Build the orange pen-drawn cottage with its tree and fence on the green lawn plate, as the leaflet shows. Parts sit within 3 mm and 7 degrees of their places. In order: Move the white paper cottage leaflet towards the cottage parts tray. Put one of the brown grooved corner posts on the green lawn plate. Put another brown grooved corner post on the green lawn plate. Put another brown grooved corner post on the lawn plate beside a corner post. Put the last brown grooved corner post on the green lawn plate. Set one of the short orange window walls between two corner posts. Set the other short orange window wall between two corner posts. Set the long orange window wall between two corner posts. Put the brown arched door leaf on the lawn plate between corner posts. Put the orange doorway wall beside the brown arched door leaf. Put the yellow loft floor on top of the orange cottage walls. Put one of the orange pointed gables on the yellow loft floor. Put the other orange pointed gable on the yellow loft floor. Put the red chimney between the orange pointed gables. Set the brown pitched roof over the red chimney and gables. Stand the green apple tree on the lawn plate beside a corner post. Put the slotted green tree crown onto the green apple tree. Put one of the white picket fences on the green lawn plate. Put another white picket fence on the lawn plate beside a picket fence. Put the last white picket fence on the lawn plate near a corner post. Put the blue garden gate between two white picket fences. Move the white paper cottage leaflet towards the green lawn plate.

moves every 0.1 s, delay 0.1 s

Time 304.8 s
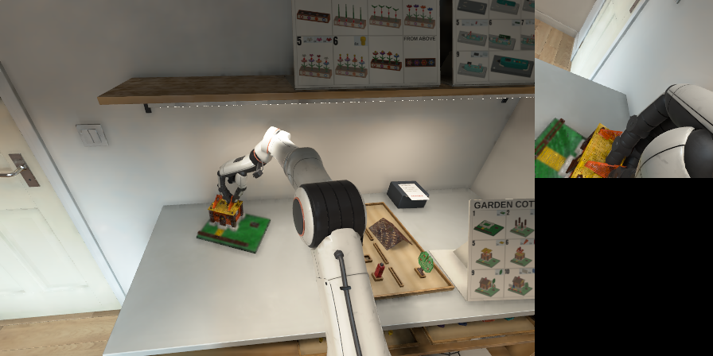C533 R470647436490599503406490531000t521559676i534576677m509577678r486561579l469560572e528570327

R502500499
R501500499
R501500499
R501501499
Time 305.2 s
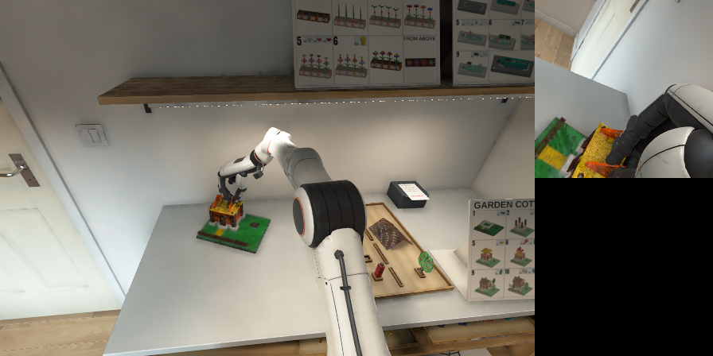C533 R470647436490599503406490531000t521559676i534576677m509577678r486561579l469560572e528570327

hold
R501501499501500500500
hold
R500501499
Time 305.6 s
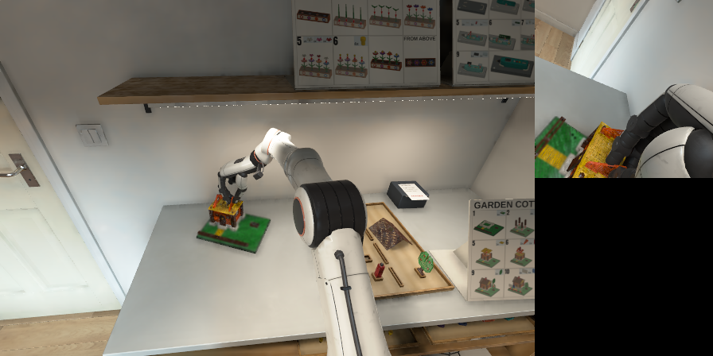C533 R470648436490599505406489531000t521559676i534577677m509577677r486561579l469560572e528570327

R500501499501500500500
hold
R501500498501500499500
R501499499500500500500
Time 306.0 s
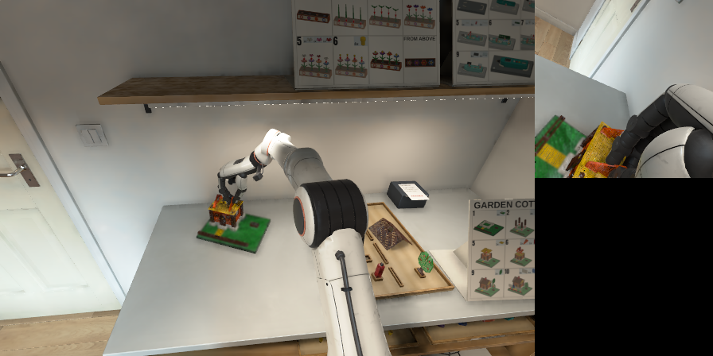C533 R470648436491599506405489531000t521559676i534577677m509577677r486561579l469560572e528569326

hold
hold
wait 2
Rt503523491i497488495m498487493
Rt501510497i499495498m499494497
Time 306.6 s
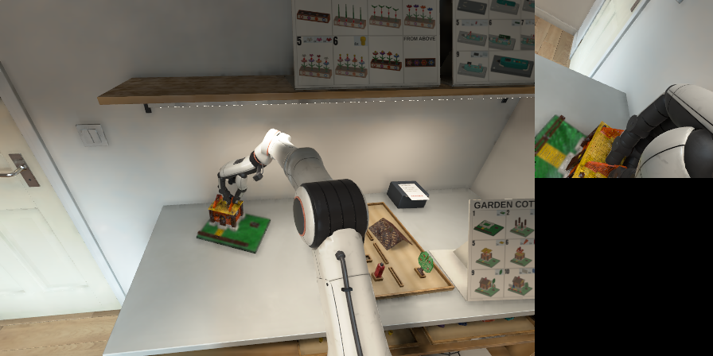C533 R470648436491599506405489531000t521559676i534577677m509577677r486561579l469560572e528569326

Rt500499500i500501500m501500500
Rt500499500i500501500m501501500
Rt500499500i500502500m500502500
Rt500499500i500502500m500502500
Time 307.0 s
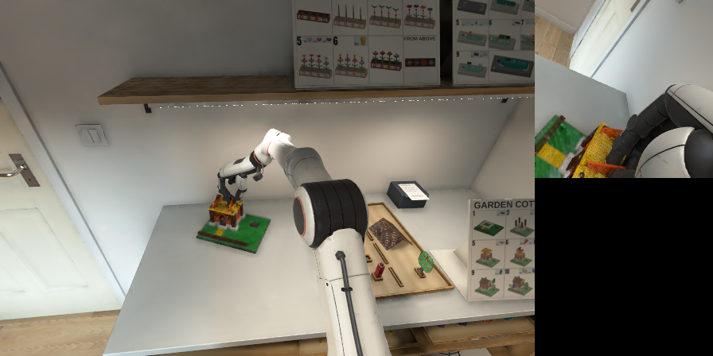C533 R470648436491599506405489531001t521556677i534578678m510578678r486561579l469560572e528569326

Rt500496500i500504500m500504500r500500501l500500501
Rt500492499i500506500m500506500r500500504l500500504
Rt500494500i500504500m500504500r500499506l501497507
Rr500497510l502495506
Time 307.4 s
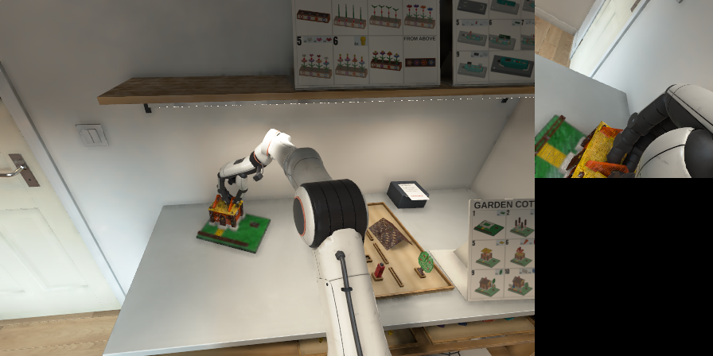C533 R470648436491599506405489531009t521552677i534582678m510582678r486561581l468559574e528569326

Rl501498506
R500496499r499499503l501499505
R501493499m499500500r500500503
R501486499l500500502
